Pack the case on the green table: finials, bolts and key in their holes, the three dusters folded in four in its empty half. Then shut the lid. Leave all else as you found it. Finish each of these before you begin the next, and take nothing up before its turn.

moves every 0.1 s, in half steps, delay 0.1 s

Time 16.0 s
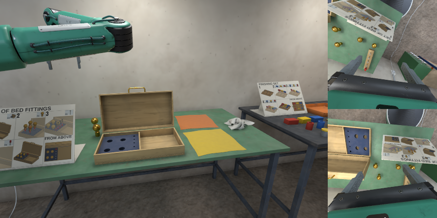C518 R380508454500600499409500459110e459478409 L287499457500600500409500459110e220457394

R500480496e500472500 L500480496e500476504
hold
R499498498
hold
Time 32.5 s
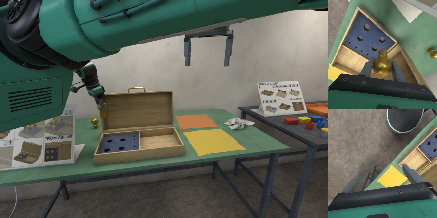C518 R531506381499600500413500550110e540475291 L418568460517597516432500573048e332486495

L547528503502468499500
L547528503502466499500
L546528502501466497500
L546528502501468497500
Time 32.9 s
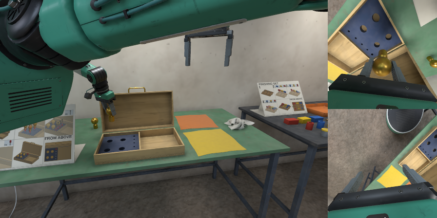C518 R531506381499600500413500550110e540475291 L428574461513597521416499555048e346493495

L543526501502470499500
L539522502502474499500
L529516501501480497500
L519512500501486497500e527510495
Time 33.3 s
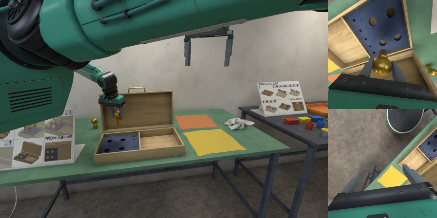C518 R531506381499600500413500550110e540475291 L437579461509597523407499538048e356499494

L509506499502492499500
hold
hold
hold
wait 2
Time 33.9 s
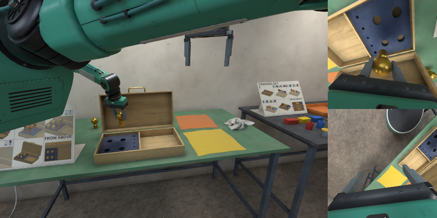C518 R531506381499600500413500550110e540475291 L439581461508597524406499535048e358499493

L496496500
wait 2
L497498499
hold
L497500499
L496510500
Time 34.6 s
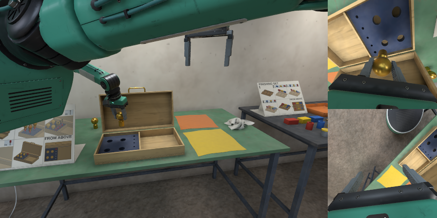C518 R531506381499600500413500550110e540475291 L438581462508597524406499535048e358499493

L495522503
L494538506
L495550508
L494556509e500530496
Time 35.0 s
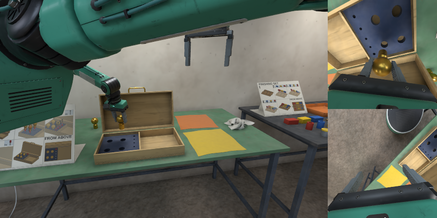C518 R531506381499600500413500550110e540475291 L438588463508597524406499535048e357504493

L493554507e500526496
L495542508501500497500e500522496
L495530503
L495514503
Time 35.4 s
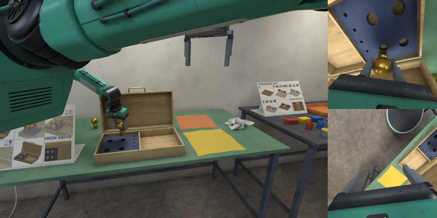C518 R531506381499600500413500550110e540475291 L437598464509597524406500535048e357508492

hold
L497498499
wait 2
L499502498
L499506498
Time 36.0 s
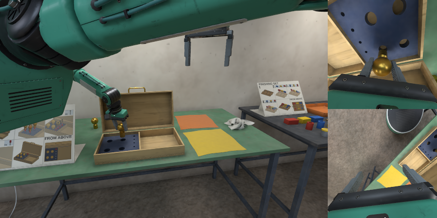C518 R531506381499600500413500550110e540475291 L437599465509597524406500535048e357509492

L499512498
L499514498
L497518499
L497520499
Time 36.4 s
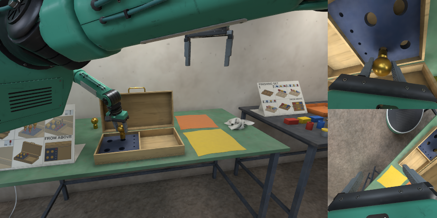C518 R531506381499600500413500550110e540475291 L438602464509597524406500535048e357511491

L497520499
L497518499
L497512499
L497508499
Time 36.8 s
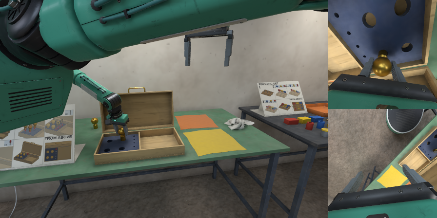C518 R531506381499600500413500550110e540475291 L437606465509597524406500535048e358514490

hold
L496500498
hold
hold
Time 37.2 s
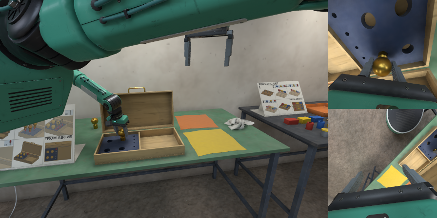C518 R531506381499600500413500550110e540475291 L437607464509597524406500535048e358515490

L497502499
L497506499
L497510499e508502497
L497514502501498502500
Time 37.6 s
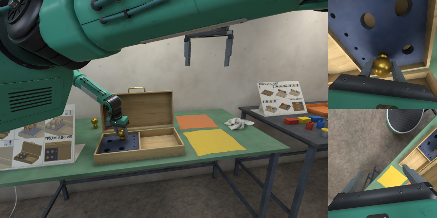C518 R531506381499600500413500550110e540475291 L437609464509597524406500535048e358515490

L497512502
L497508499498500501500
hold
L497500499
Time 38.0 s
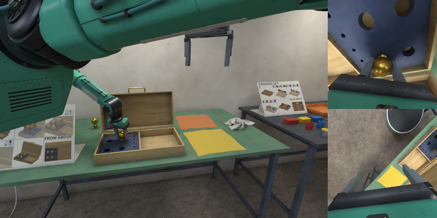C518 R531506381499600500413500550110e540475291 L437611465508597524406499534048e359516489

hold
hold
L497502499500500500518
hold
hold
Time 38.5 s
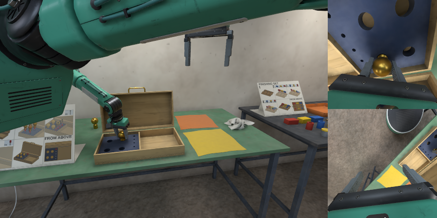C518 R531506381499600500413500550110e540475291 L437611465508597524406500534065e359516489

hold
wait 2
L499480498
L498462497
L496440493502500499500e496468509
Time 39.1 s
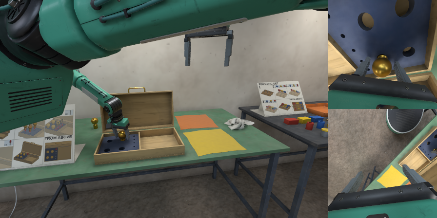C518 R531506381499600500413500550110e540475291 L437609465508597524406500534066e358514490

L493424493e496454512
L490408492e490448514
L486402490e482448513
L477400491e475444513
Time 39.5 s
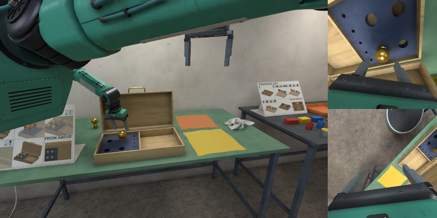C518 R531506381499600500413500550110e540475291 L436593463509597525406500534066e356504493

L469400491500500500500e468438513
L459404491e461442510
L452408492e453444508
L448408493e451444505
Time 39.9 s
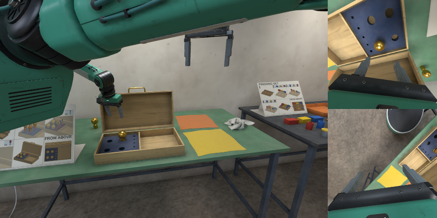C518 R531506381499600500413500550110e540475291 L430572461509596525406500534066e347492495

L446410494
L442414499
L436420507
L424436522
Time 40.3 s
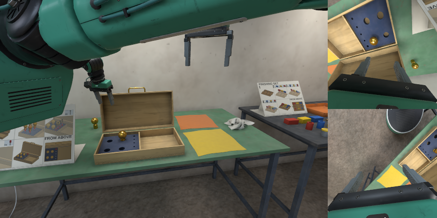C518 R531506381499600500413500550110e540475291 L419554461509596525406500535066e334482495

L415454535e387472482
L411470547e379484473
L410480552e373492464
L409486558
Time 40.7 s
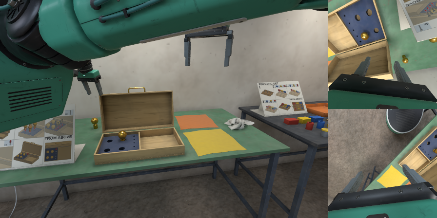C518 R531506381499600500413500550110e540475291 L402545469509596525406500535066e309478489

L411490558
L419494563
L427500572
L439508583
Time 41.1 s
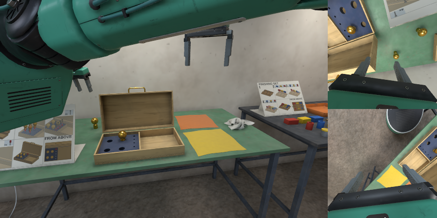C518 R531506381499600500413500550110e540475291 L385544481509596525406500535066e286481478

L450516589e456508468
L459520592
L464522593
L466526592
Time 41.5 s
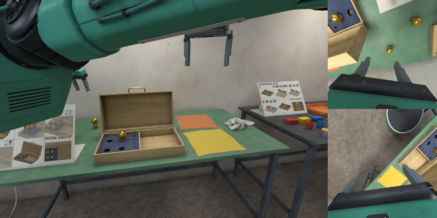C518 R531506381499600500413500550110e540475291 L375547500509597524406500535066e279483473

L467534587
L473552574
L482572558
L492590536e523518518
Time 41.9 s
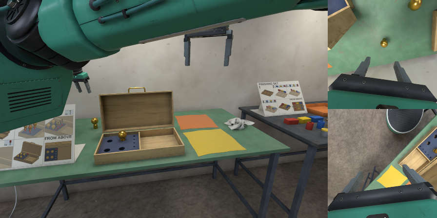C518 R531506381499600500413500550110e540475291 L369557518509597525406500534066e279486473

L500598519e527518521
L503602508e530524521
L503600505e530526521
L502594503
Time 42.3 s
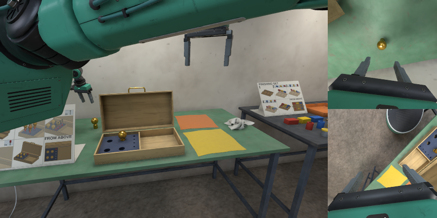C518 R531506381499600500413500550110e540475291 L369577522509597525406500534066e285490477

L502582503
L501564502
L501546502
L500524500
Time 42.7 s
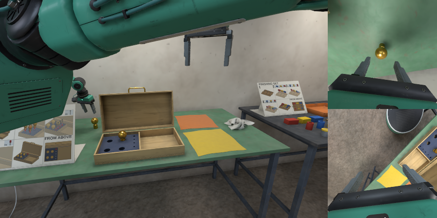C518 R531506381499600500413500550110e540475291 L370593523509597525406500534066e289496480

hold
hold
hold
hold
hold
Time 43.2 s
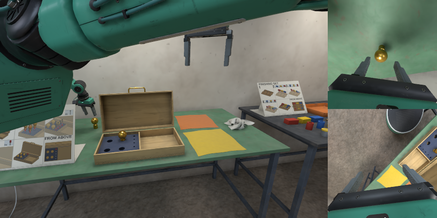C518 R531506381499600500413500550110e540475291 L370595523509596525406500534066e290496480

L501498497
hold
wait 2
L501508502
L503520505
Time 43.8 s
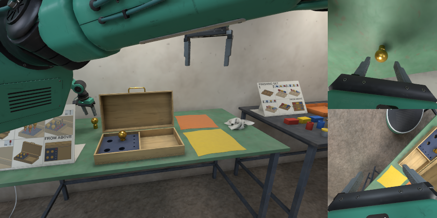C518 R531506381499600500413500550110e540475291 L370596523509596525406500534066e290496480

L505534508
L505542511
L506546513
L506544513500500500500e533516515
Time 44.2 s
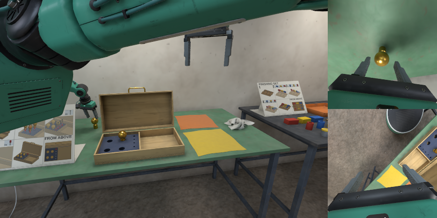C518 R531506381499600500413500550110e540475291 L371604526509597525406500534066e294500482

L506536510
L503526505
L501514502
L498502501500500500500
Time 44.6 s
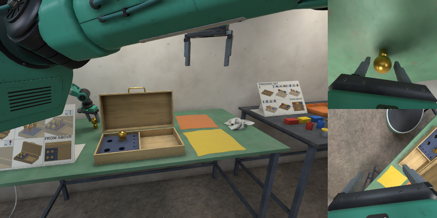C518 R531506381499600500413500550110e540475291 L372611527509597524406500534066e298503484

hold
hold
L499498498500500500495
hold
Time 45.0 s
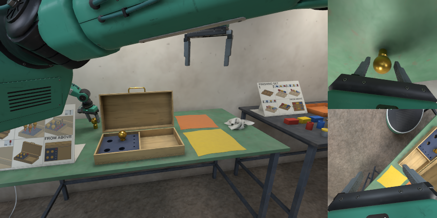C518 R531506381499600500413500550110e540475291 L372611528509597524406500534064e299503484

hold
L499498498500500500495
hold
L499498498500500500495
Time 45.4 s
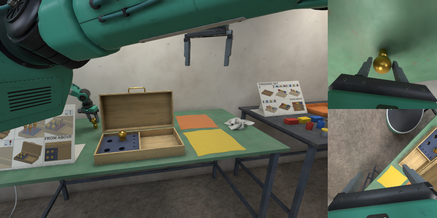C518 R531506381499600500413500550110e540475291 L372611528509597524406500534056e299503484

hold
L499498498500500500495
hold
L499498498500500500495
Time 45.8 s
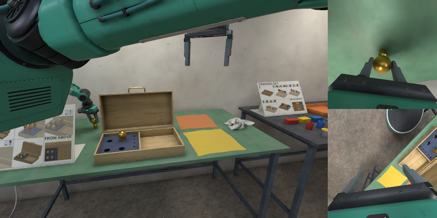C518 R531506381499600500413500550110e540475291 L372611528509597524406500534048e299502484

hold
L499498498500500500495
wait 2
L498482497
L497466495
L497444495
L493428493502500499500
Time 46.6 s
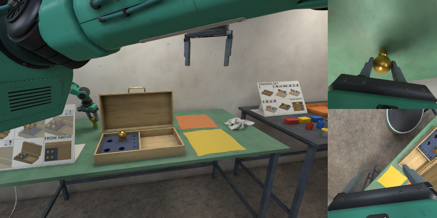C518 R531506381499600500413500550110e540475291 L372605527509597524406500534048e296500483

L494414490
L494408490e467462485
L493406488e473462487
L492406484e470468483
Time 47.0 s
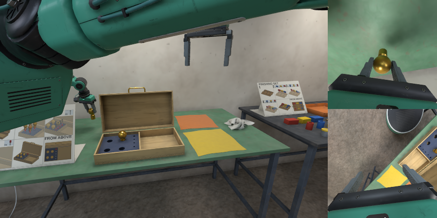C518 R531506381499600500413500550110e540475291 L371587525509596525406500534048e288493480

L493406478e469470481
L494408475
L494408475
L493408474
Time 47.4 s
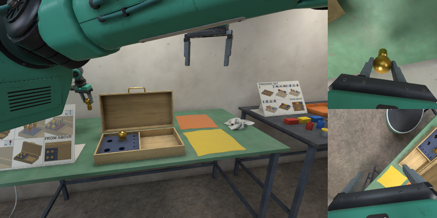C518 R531506381499600500413500550110e540475291 L370568521509596525406500534048e282487475

L495408470
L498410466
L506422454
L514434439e494478494
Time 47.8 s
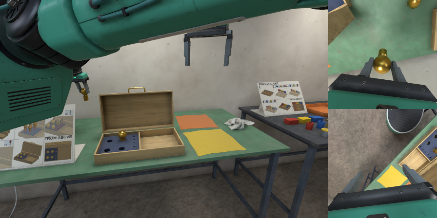C518 R531506381499600500413500550110e540475291 L369550514509596525406500534048e277484471

L524454426
L530470417
L534482412
L535486414
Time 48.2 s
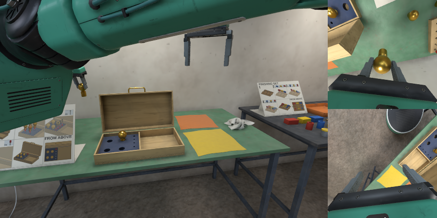C518 R531506381499600500413500550110e540475291 L375543497509596525406500534048e278481472

L537490413499502498500
L540492413
L548494418500504500500e558482539
L556500424500506500500
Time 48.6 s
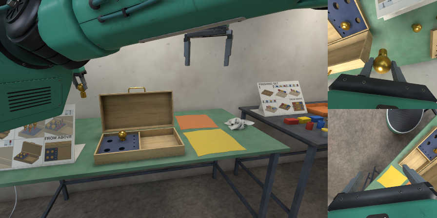C518 R531506381499600500413500550110e540475291 L384541480509596525407500536048e287479478

L566506432500508500500
L572512438499510498500
L574514444499512498500
L575516446500512500500e613496540
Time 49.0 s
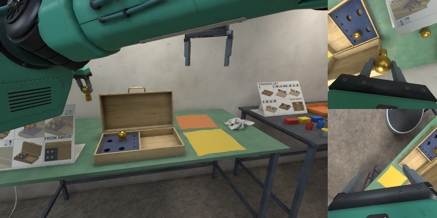C518 R531506381499600500413500550110e540475291 L398544467511596524409500542048e307478488

L573520447500512500500e617498532
L571530451500512500500e607510527
L562548463499510498500e592526518
L549566476499508498500
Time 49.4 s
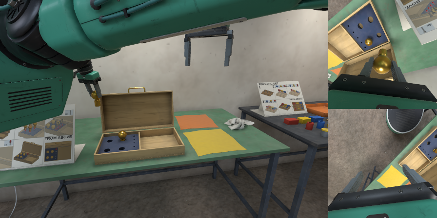C518 R531506381499600500413500550110e540475291 L413551458512597523413499549048e329480494

L529580493
L515588505
L507590512e516554499
L505590511e515552498
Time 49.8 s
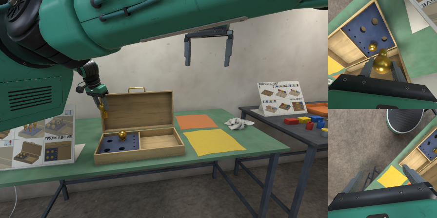C518 R531506381499600500413500550110e540475291 L418568458513597522414500550048e337491495

L503590512e514550496
L502590511
L498582511502500499500
L494574509
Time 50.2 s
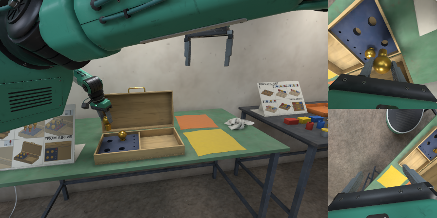C518 R531506381499600500413500550110e540475291 L420587460513597522414500550048e339502494

L493556507
L493540504e502520496
L497520502
hold
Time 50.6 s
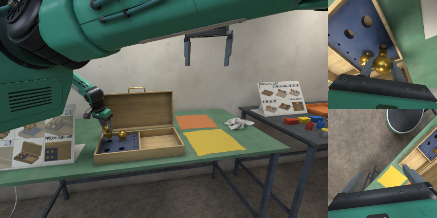C518 R531506381499600500413500550110e540475291 L419597461513596523414500551048e339507493

hold
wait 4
L496498500
hold
hold
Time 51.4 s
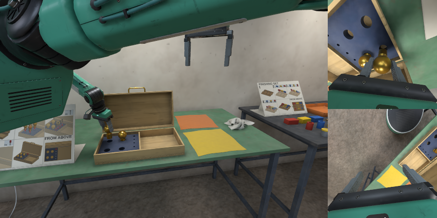C518 R531506381499600500413500550110e540475291 L419597461513596523414500550048e339507493

hold
L498502497
L499506498
L499512498
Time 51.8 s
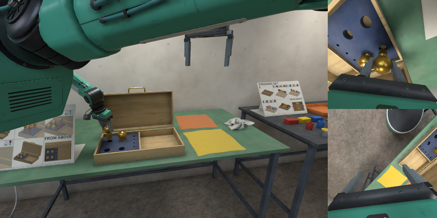C518 R531506381499600500413500550110e540475291 L419598461513596523414500550048e339507493

L497516499498500501500
L496522498
L497524499500500500500
L497524499
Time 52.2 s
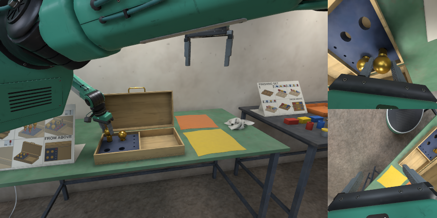C518 R531506381499600500413500550110e540475291 L419602461513597522414500551048e340510492

L497522499
L497520499
L497520499e508508497
L497516499
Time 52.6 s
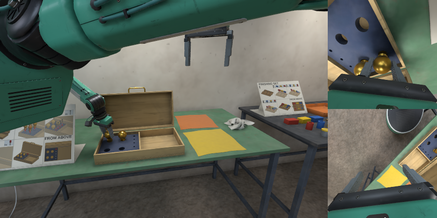C518 R531506381499600500413500550110e540475291 L419607461513597522414500550048e340513492

L499510498
hold
hold
L497504499
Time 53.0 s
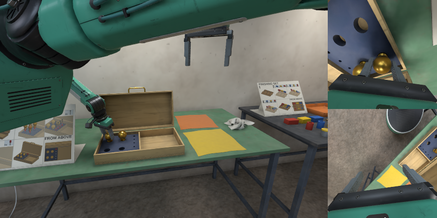C518 R531506381499600500413500550110e540475291 L419608461513597522414500550048e341514492

hold
L497506499
L497508499
L497510499
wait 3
L497506499
L497504499
L497500499
L496496498
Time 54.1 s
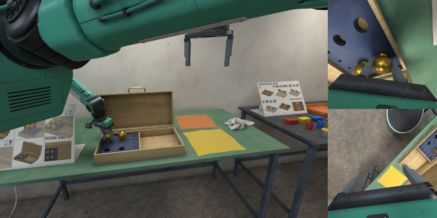C518 R531506381499600500413500550110e540475291 L419608461513597522414500550048e340514492

L496492498
L497490499
hold
L499496498
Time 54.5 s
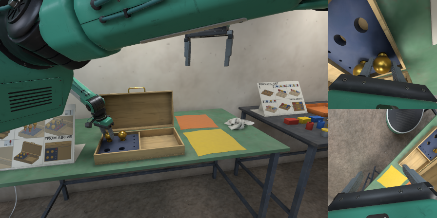C518 R531506381499600500413500550110e540475291 L419607461513597522414500550048e340513492

hold
hold
hold
L497500499
L496502498
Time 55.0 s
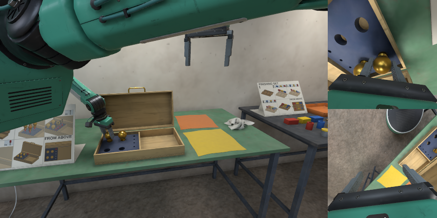C518 R531506381499600500413500550110e540475291 L419607461513597522414500550048e340513492

L496504498
L497504499
hold
hold
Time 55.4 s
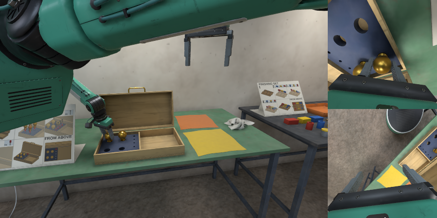C518 R531506381499600500413500550110e540475291 L419608461513597522414500550048e340514492

L497500499500498500515
hold
hold
hold
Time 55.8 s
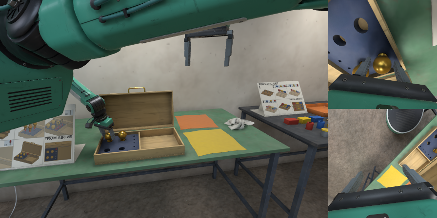C518 R531506381499600500413500550110e540475291 L419608461512597522413500550063e340514491

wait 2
L498482497
L497462495e500474507
L497440492
L496424490
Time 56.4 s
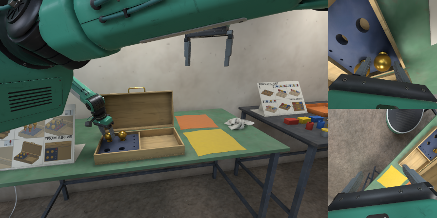C518 R531506381499600500413500550110e540475291 L419603460513597522413500550063e340510493

L495408489e492450510
L494398490e488444510
L492396491e485440510
L489396493e484434508
